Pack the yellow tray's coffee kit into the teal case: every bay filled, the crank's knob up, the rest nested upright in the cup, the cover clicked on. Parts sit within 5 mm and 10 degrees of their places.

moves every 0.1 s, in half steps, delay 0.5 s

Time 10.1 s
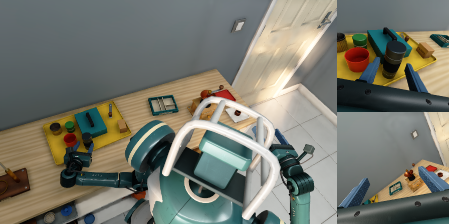C552 R614673375476507597591535520110e645728280 L432762401507533594600500493056e503752352

L500500500500500500477
hold
hold
hold
hold
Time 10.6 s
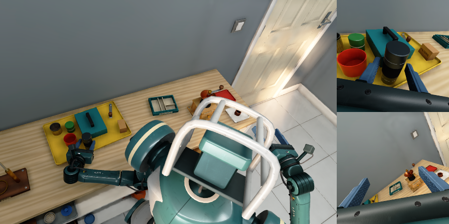C552 R614673376476507597591535520110e645728280 L433765405506532594600500493056e504752353

hold
L500468500
L506438504498504500500
L526430520494512503500
L551438540492522505500
L568460552488528505500e495500488
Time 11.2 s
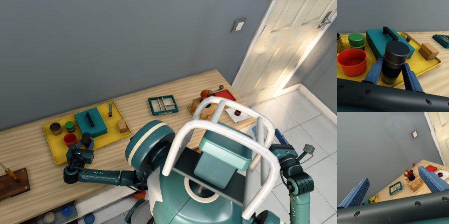C552 R614673376476507597591535520110e645728280 L433765405506532594600501493043e504752353

L574480556486532505500e488500473
L573490558483534507500e473496458
L573490558483534507500e458492452
L572492552485534507500e447490462
L568492550487534511500e442490477
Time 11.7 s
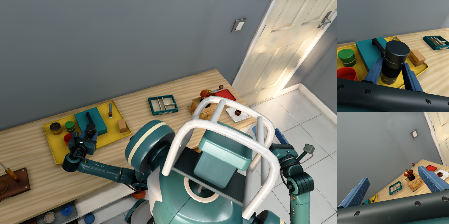C552 R614673376476507597591535520110e645728280 L440750411516539591598502482043e503752353

L560494547489534513500e448492504
L555496543493534515500e454494522
L549498540495532518500e447488516
L545498536495532518500e442484517
L542500532495532518500
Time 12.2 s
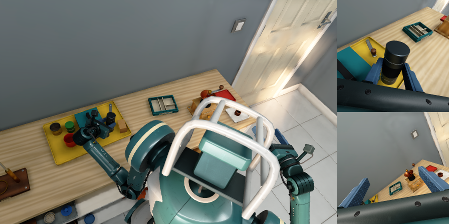C552 R614673376476507597591535520110e645728280 L461748426539554574587504451043e494751343

L540502531496532520500
L538500531498532522500e459486535
L534500529500532522500e445476530
L532500527500532520500e447474530
L530502525500530520500
